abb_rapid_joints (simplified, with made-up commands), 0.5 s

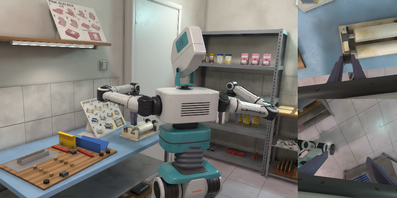R joints -58 68 84 135 99 -115 25, 220 -439 172, 0 0 -100, 0 -100 0, 128. L joints 96 40 -91 97 -85 92 -88, 480 185 135, 0 0 -100, 58 -82 0, 25. Torso joints 379. Base. Camera -1148 631 635, 93 -32 -19, -32 -95 3
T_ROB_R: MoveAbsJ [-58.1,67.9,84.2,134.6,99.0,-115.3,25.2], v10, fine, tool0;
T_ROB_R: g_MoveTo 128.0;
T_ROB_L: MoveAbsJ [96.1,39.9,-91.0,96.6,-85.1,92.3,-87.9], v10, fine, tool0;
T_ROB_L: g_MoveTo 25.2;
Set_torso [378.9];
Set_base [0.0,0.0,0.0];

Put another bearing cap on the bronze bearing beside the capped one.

T_ROB_L: MoveAbsJ [92.5,40.1,-92.6,96.9,-88.2,88.9,-87.9], v80, fine, tool0;
T_ROB_L: g_MoveTo 0.2;
Set_base [0.3,0.0,0.0];
